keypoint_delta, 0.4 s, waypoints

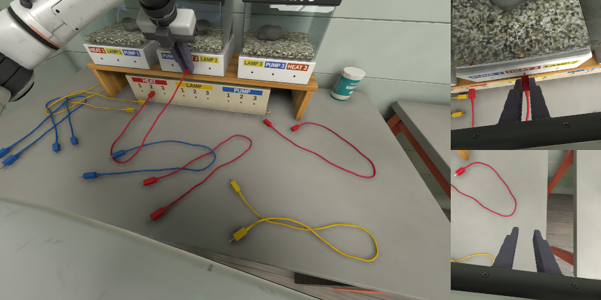R 462 199 149, 11 93 36, 96 0 -28, 29. L -123 236 537, 9 88 46, 98 0 -20, 13. Base. Head 16 51. Camera 415, 0 78 63, 100 0 0

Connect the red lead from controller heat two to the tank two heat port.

R500501501501500500501500500 L503504514488497508514497503 B500500500 E500500
